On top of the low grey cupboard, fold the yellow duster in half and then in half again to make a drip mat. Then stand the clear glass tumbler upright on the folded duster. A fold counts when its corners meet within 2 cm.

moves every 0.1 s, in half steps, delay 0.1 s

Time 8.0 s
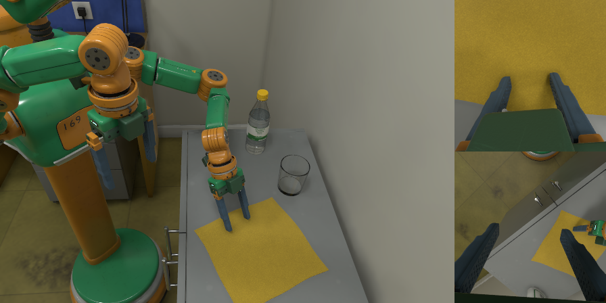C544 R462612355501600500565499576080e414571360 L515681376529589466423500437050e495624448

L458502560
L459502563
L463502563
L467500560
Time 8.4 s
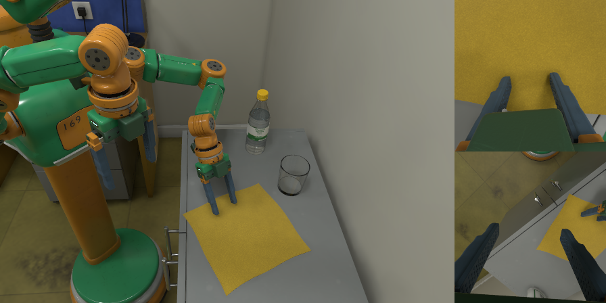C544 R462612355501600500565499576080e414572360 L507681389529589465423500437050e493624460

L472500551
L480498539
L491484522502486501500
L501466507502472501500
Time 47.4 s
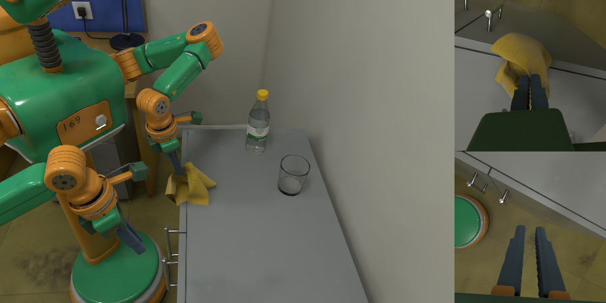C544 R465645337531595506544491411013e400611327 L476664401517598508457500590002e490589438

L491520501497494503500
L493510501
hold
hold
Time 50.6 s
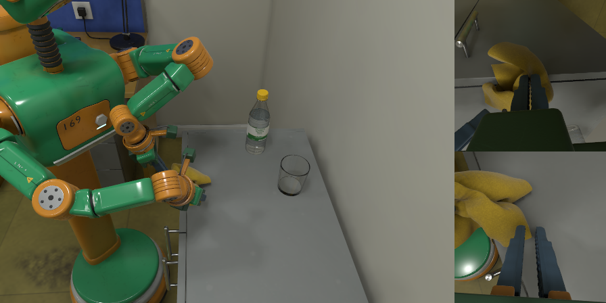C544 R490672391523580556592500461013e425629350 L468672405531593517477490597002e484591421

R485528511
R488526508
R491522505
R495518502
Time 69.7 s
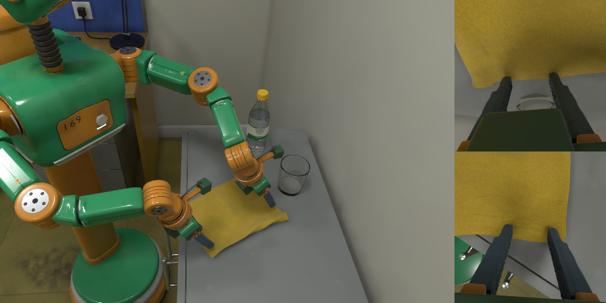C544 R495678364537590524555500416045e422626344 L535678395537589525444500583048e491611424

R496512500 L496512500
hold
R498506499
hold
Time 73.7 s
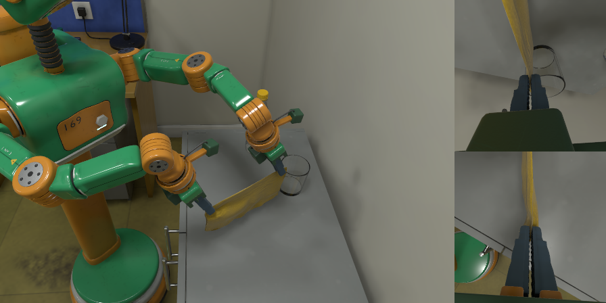C544 R498650364538590522550500414002e426611346 L541650394539589523448500586003e488600422

hold
R496500500
hold
hold
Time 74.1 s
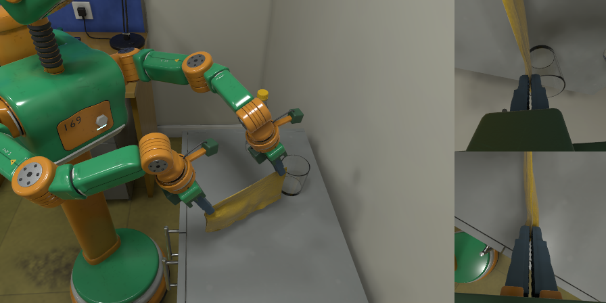C544 R498650364538590522550500414002e426611345 L541650394539589523448500586003e488600422

hold
hold
hold
hold
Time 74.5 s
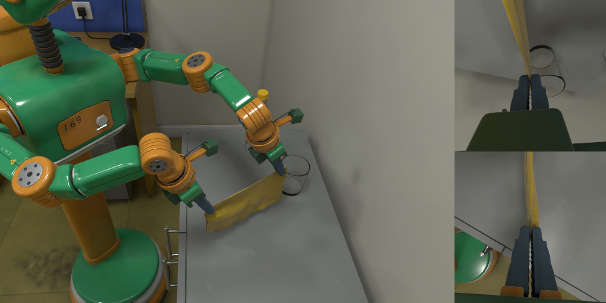C544 R498650364538590522550500414002e426611345 L541650394539589523448500586003e488600422

hold
hold
hold
hold
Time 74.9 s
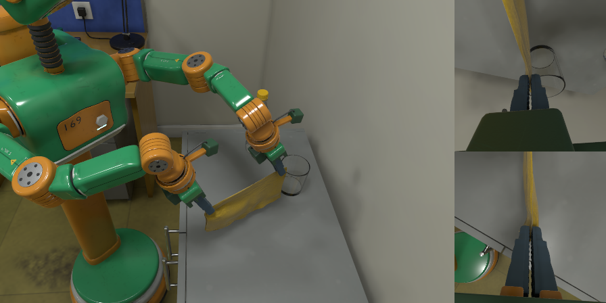C544 R498650364538590522550500414002e426611345 L541650394539589523448500586003e488600422

hold
hold
hold
hold
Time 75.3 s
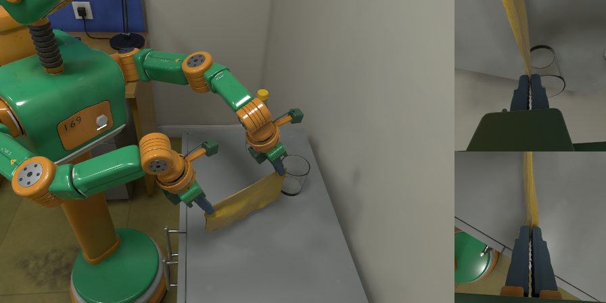C544 R498650364538590522550500414002e426611345 L541650394539589523448500586003e488600422

hold
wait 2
R489514511492502494500 L490514513493500495500e516490539
R483528519484502491500 L484528524485500489500
R476530531477500486500 L475532535477500488500
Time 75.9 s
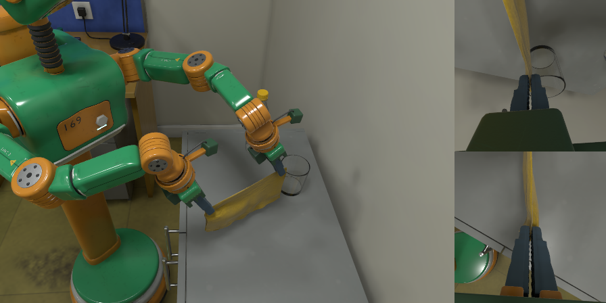C544 R497651364539590520550498413002e425612344 L540651394540589522449502586003e489599425

R470526542472498484500 L469526544473500487500
R464526546468498483500 L465526548470500483500
R464528546468500483500 L465528548468498483500
R467532543470500483500 L466532545468498483500
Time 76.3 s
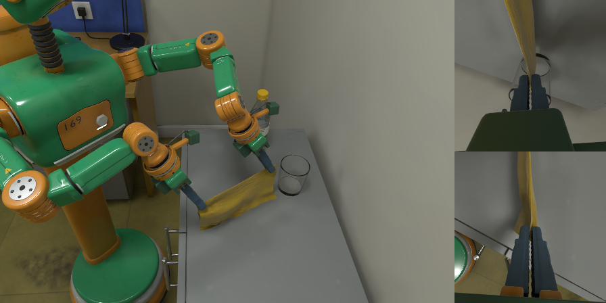C544 R492657372549587503548475416002e422616341 L535657402551586505451524584003e494598449

R470536542470500483500 L468538541468500483500
R471542540472500484500 L469544539471500486500
R471548538475498487500 L470550537475500487500
R473550534482498491500 L472552532482500491500
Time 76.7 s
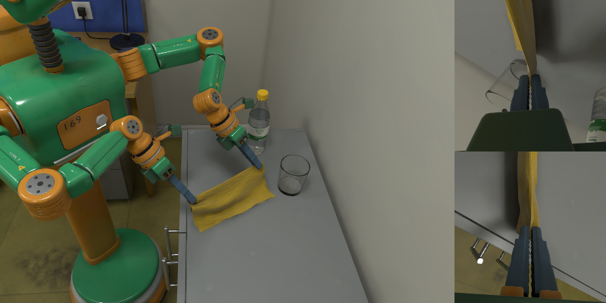C544 R486665381560578484543452424002e425619346 L529665411561578486455548575003e492606468

R477548529490500494500 L476550527488500493500
R480540522494500498500 L480542522493500497500
R485532515e508510518 L485532515e489520515
R489524511e508496512 L489522511e492516508
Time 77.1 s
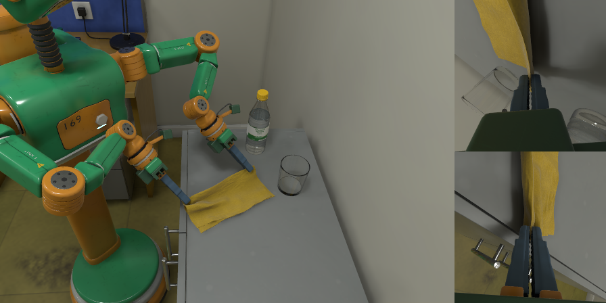C544 R482675387564573477540442429002e428625352 L525675417566572479458558570003e488612476

R494510504500500500500e505496509
hold
hold
R498500499
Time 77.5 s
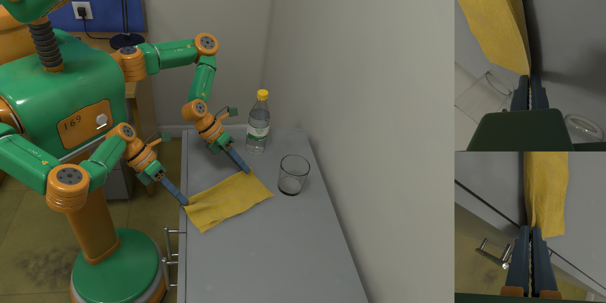C544 R480678388564573476540442430002e429625354 L524678418566573479458558570003e487614477

hold
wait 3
R496498500500500500510 L497498501500500500510
R494496504504500502500 L497496503504500502500
R492496510507500503500 L492496508507500503500
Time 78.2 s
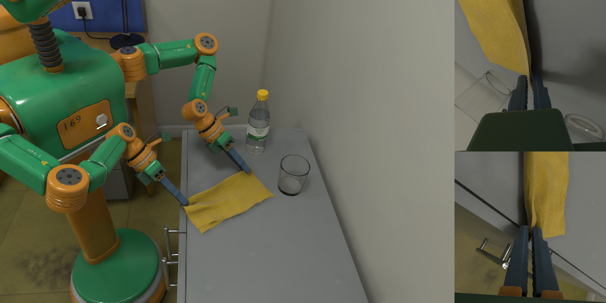C544 R480677389563574477541443429012e429625353 L524678419565573479458557570013e487614478

R488498514510500506500 L488496514510500506500
R483498521516500509500 L482498523516500509500
R480494527520500510500 L479494526519498512503
R482478517513500510500 L483478519514486512500
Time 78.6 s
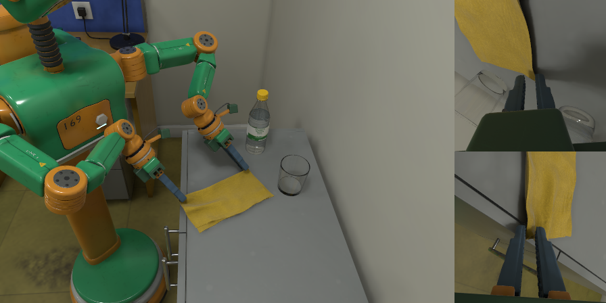C544 R478677392560579484544451424012e428625353 L521677422561578486455549575015e487614478

R484460502506502507500 L488460508509472515504
R486452486502502505500 L489454500505466515500
R485452474502502505500 L487456495502464516503
R482456465501502507500 L485462489500464515500
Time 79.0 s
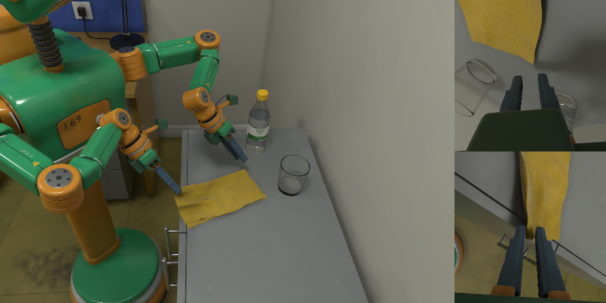C544 R475669392555582487546458422012e428622351 L519669424553585501437539567022e490610474

R480460455501504507500 L484466487500464515503
R478462448502504505500 L483472484498464514500
R477466441502502505500 L482476480497466514503
R475468435500502506500 L481478477497466514500
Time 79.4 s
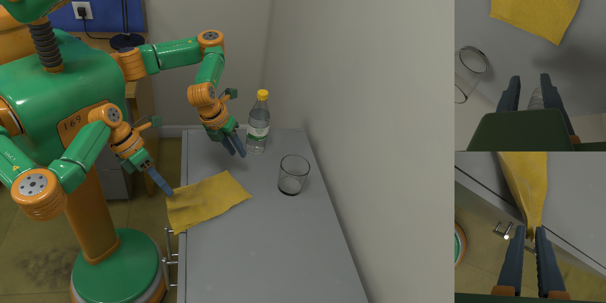C544 R471660382551585488546461420012e423617343 L516663421542590512418532547028e493606465

R474472431500502506500 L480482475495464513503
R474474427501502507500 L480486475495464513500
R473476424501504507500 L481488473493464512503e503486467
R473478424501504507500 L479492472491466511500
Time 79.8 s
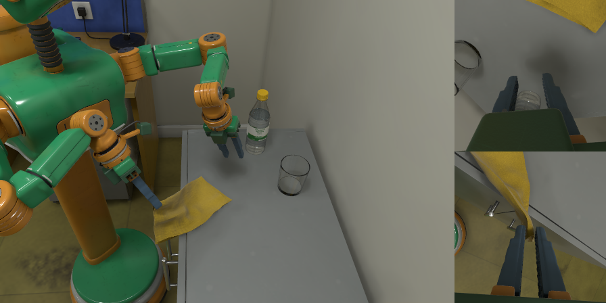C544 R466654368547587489547465419012e412613333 L512659415528594518406524524034e495603456

R474482427500502506500 L481494473491466511503
R474484427500502506500 L481496473489464511500
R474486427500504506500 L483498473489464511503
R477486430501504507500 L482502475487466510500
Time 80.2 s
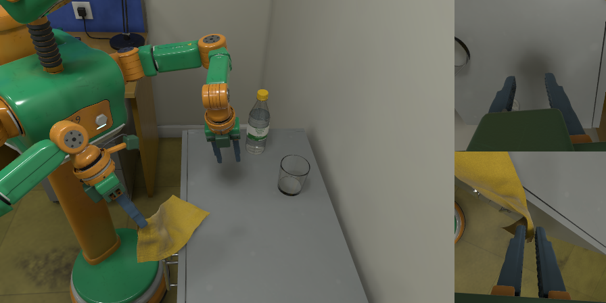C544 R462650352544589490547467418012e400612327 L509658409516597516401516497040e495601450

R479490435501502507500 L483504478488466508503
R479492440500502506500 L485504479486464507500
R481494447500502506500 L487506479486464507503
R483494452500502506500 L487508484487464505500
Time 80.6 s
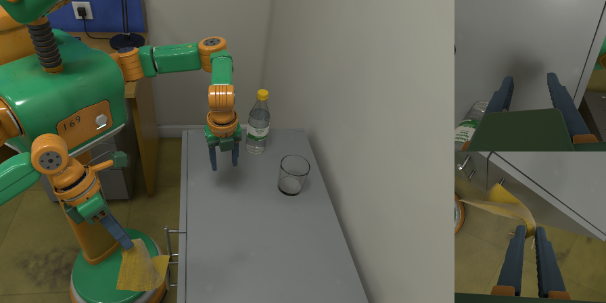C544 R457648338539592491548471417012e390611324 L505659404505599509406508468047e495603448

R486496460500502506500 L488508487487466505503
R487498469500502506500 L491508490485466505500
R489498478500502504500 L494508493486470503500
R494498489 L496506498493482501500
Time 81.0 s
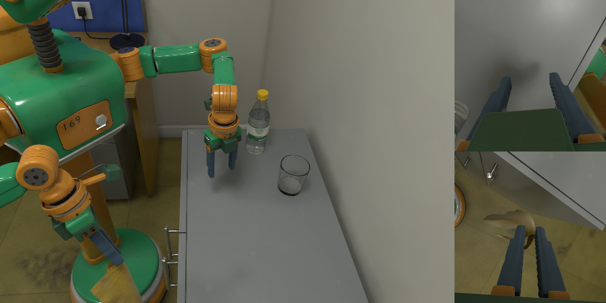C544 R455647331535593491548474416012e388610324 L504661401501600501415501448050e495604450

R497498497499500502500 L496502500
L497500501500498500500
R499500502
hold
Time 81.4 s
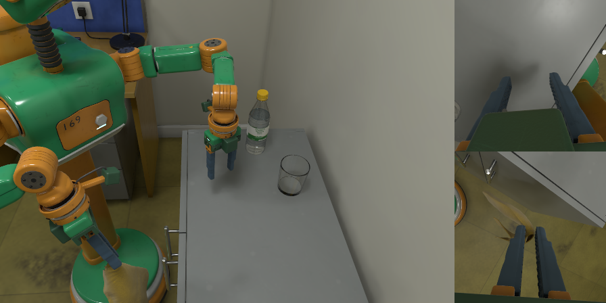C544 R455647330534594491548474416012e388610324 L504661401501600499418500443050e495605452

hold
hold
R499500502
R501500503
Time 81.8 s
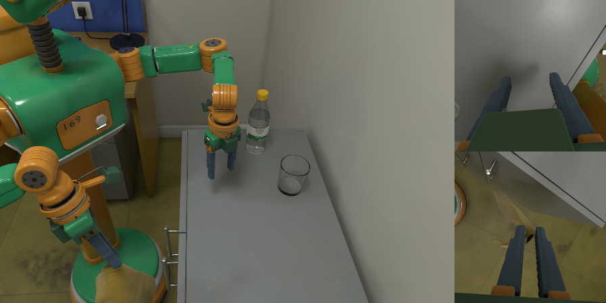C544 R455647330534594491548474416012e388610324 L504661401501600499418500443050e495605452

hold
hold
hold
hold
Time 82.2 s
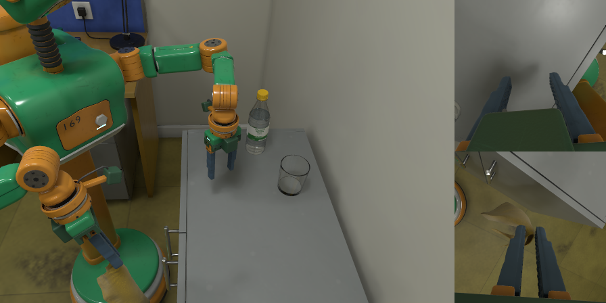C544 R456647330534594491548474416012e388610324 L504661401501600499418500443050e495605452

hold
hold
hold
hold
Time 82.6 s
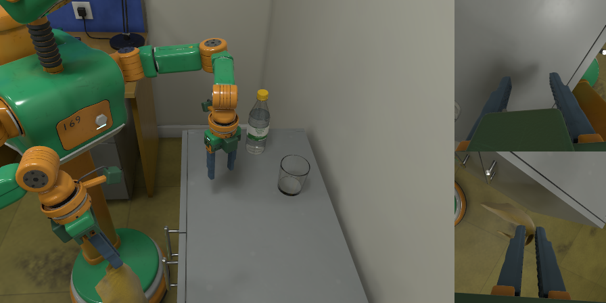C544 R455647330534594491548474416012e388610324 L504661401501600499418500443050e495605452

hold
hold
hold
hold
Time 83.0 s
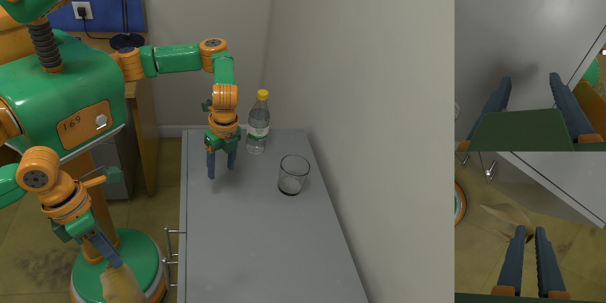C544 R455647330534594491548474416012e388610324 L504661401501600499418500443050e495605452

hold
hold
hold
hold
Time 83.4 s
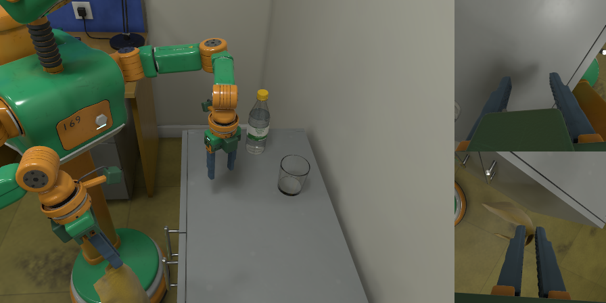C544 R455647330534594491548474416012e388610324 L504661401501600499418500443050e495605452

hold
hold
R497498501500500500494
hold
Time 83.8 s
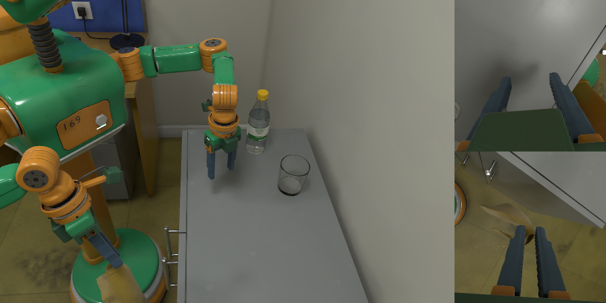C544 R455647330534594491548474416012e388610324 L504661401501600499418500443050e495605452

R497500501500500500497
hold
hold
hold
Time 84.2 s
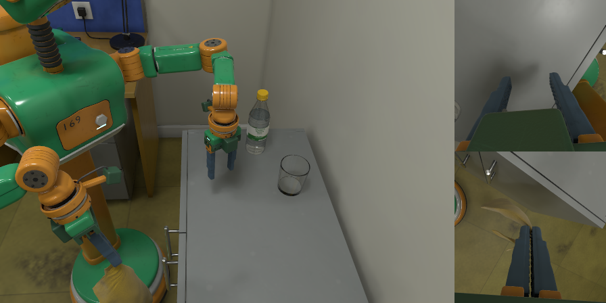C544 R455647330534594491548474416002e388610324 L504661401501600499418500443050e495605452

hold
hold
hold
hold
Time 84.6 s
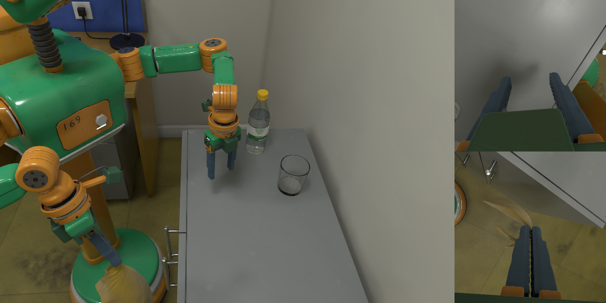C544 R455647330534594491548474416002e388610324 L504661401501600499418500443050e495605452

hold
hold
hold
hold
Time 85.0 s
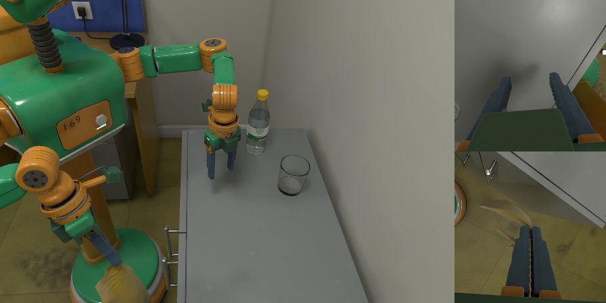C544 R455647330534594491548474416002e388610324 L504661401501600499418500443050e495605452

hold
hold
hold
hold
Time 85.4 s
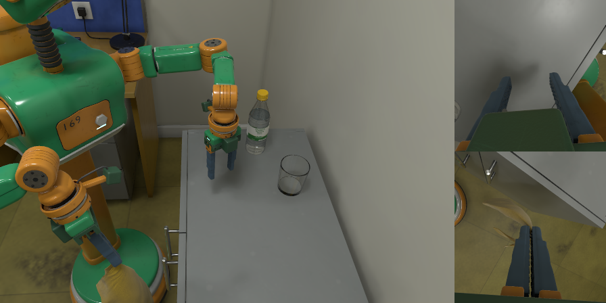C544 R455647330534594491548474416002e388610324 L504661401501600499418500443050e495605452

hold
hold
hold
hold
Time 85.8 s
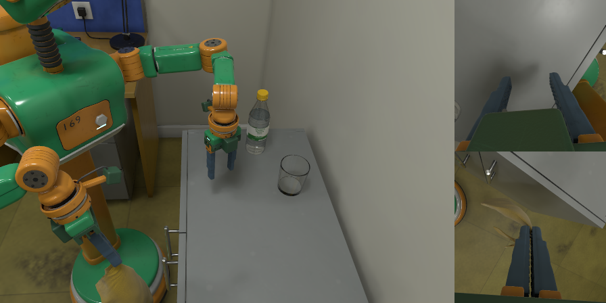C544 R455647330534594491548474416002e388610324 L504661401501600499418500443050e495605452

hold
hold
hold
hold
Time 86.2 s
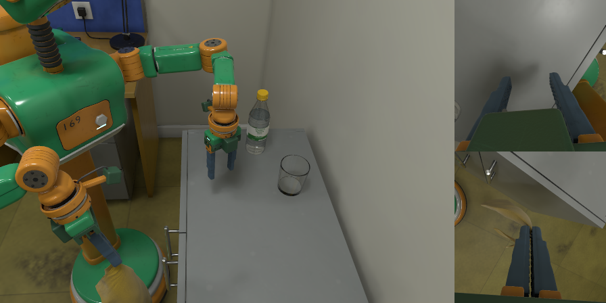C544 R455647330534594491548474416002e388610324 L504661401501600499418500443050e495605452

hold
hold
hold
hold
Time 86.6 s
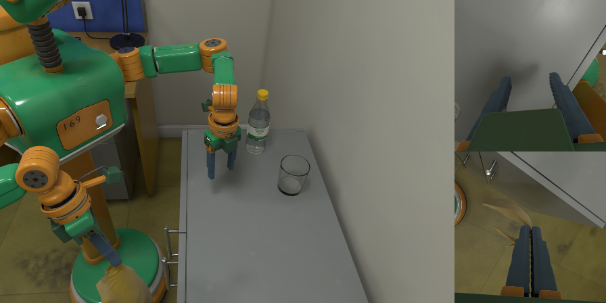C544 R455647330534594491548474416002e388610324 L504661401501600499418500443050e495605452

hold
hold
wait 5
R499480502501502498500 L497498497496502498500
R501460503502504496500 L496496490493504495500
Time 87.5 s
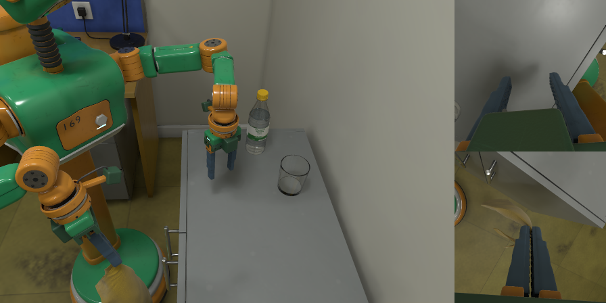C544 R455647330534594491548474416002e388610324 L504661401501600499418500443050e495605452

R507442503502504494500 L496494483488506493500e498492504
R513430505502506494500 L497492477486508492500
R521426507502508494500 L496490472485508489500
R529428510503508493500 L496486468483508489497
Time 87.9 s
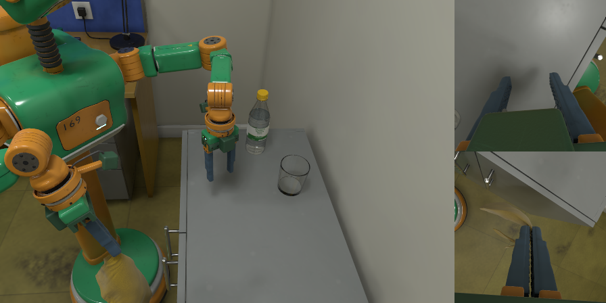C544 R457636331537593491545474415002e391605325 L503660397505600492416500446050e495604453

R539434512504506491500 L495484465480510490497
R546440515504506491500e534454523 L495482465480510492500
R552446515504508491500 L495482465480510492500
R558448517502510490500 L495480465479510489500
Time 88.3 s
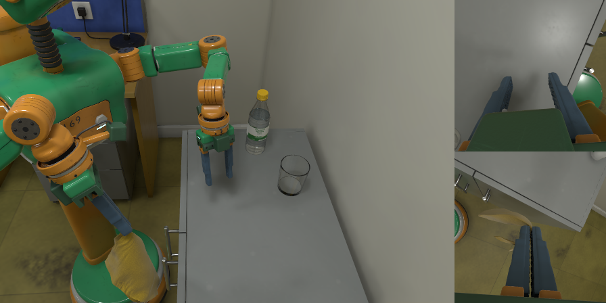C544 R465622333540591492540475412002e399597329 L503657390512597479412500452047e495603454

R563458520502508490500 L495478465479510489500
R568464519503508488500 L494478463478512491500
R570470518503508488500 L494478463478512491500
R572476519503510488500 L494478463476512490500
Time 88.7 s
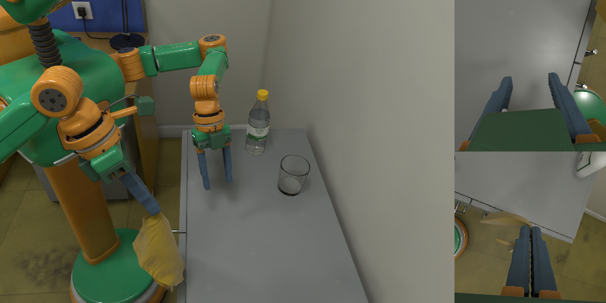C544 R477613337545589492533475409002e409590336 L502653383517592464409500459047e495603455

R568482519503510488500 L494480467475512492500
R564486518501510487500 L495482470473512491497
R556490517501510487500 L494484474473512491500
R549494513501510487500 L495488476474512494500
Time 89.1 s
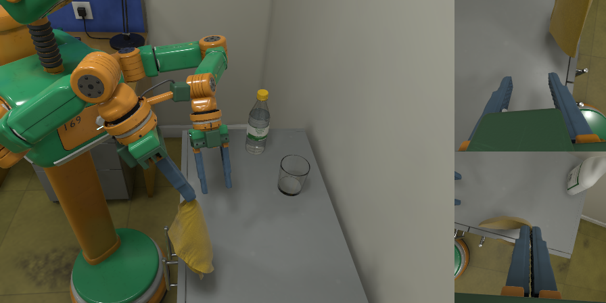C544 R492609341550586491525476406002e419586348 L502649375519583447406500467047e495605457

R534496507501508487500 L496492483478510495500
R520498504502506490500 L496496488483508495500
R506500500
hold
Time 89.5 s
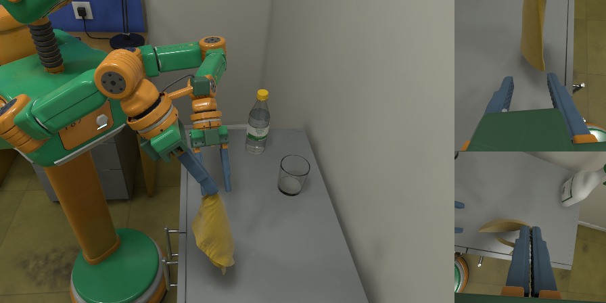C544 R500608343556582489518476405002e423586354 L501647372518572433403500474044e494608462

hold
hold
hold
hold
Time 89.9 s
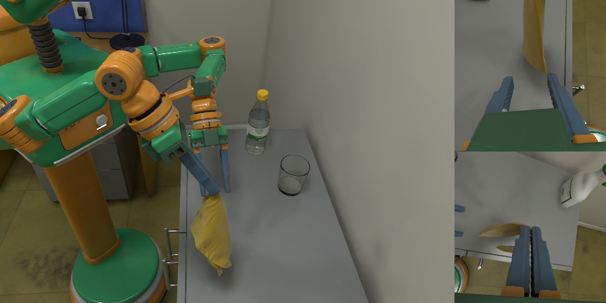C544 R500608343556582489517476405002e423586354 L501647371518572433403500474044e494608462

hold
R494502500
hold
hold
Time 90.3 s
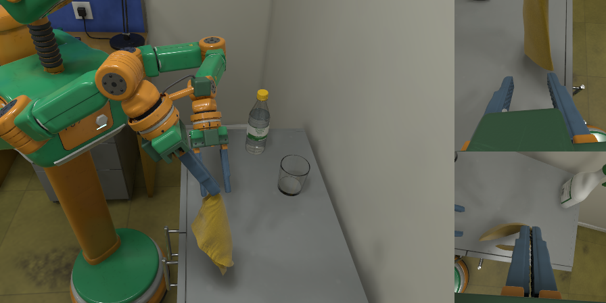C544 R500608343556582489517476405002e423586353 L501647371518572433403500474044e494608462

hold
hold
hold
hold
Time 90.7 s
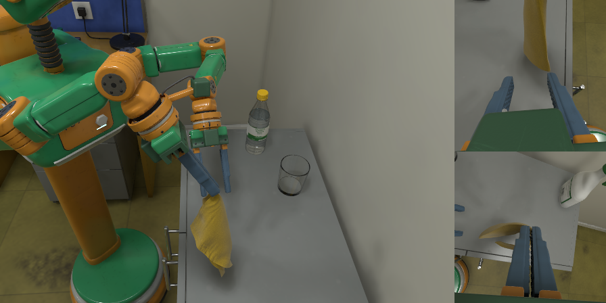C544 R500608343556582489517476405002e423586353 L501647371518572433403500474044e494608462

hold
hold
hold
hold
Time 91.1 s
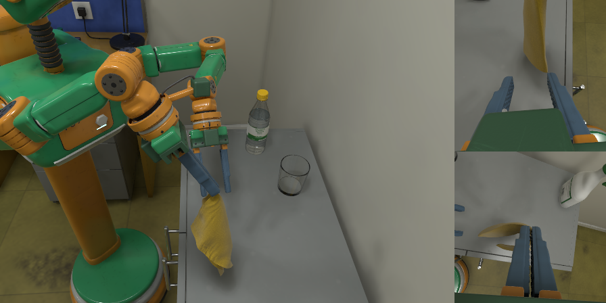C544 R500608343556582489517476405002e423586353 L501647371518572433403500474044e494608462

hold
hold
hold
hold
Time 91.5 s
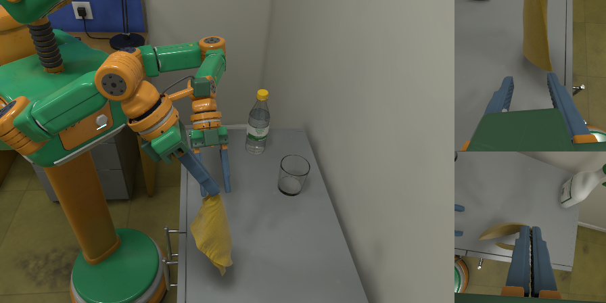C544 R500608343556582489517476405002e423586353 L501647371518572433403500474044e494608462

hold
hold
L485500489502488501500
L474504479504476502500
